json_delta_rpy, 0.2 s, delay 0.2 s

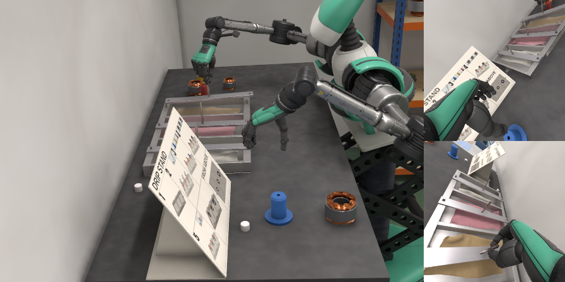R 580 -207 147, 1 0 -100, 51 86 1, 0, tips 16 39 123, 16 57 125, 7 45 63, -10 43 56, -22 42 51. L 419 431 198, 0 0 -100, -90 44 0, 71, tips 15 -4 125, 21 -90 126, 4 -90 126, -13 -90 122, -27 -92 108. Base. Camera 539 1632 845, 2 -89 -46, -100 1 -7

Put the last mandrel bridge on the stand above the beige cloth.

{"right": {"position": {"x": 3.7, "y": 0.0, "z": -0.3}}, "left": {"grip": 0.73}}
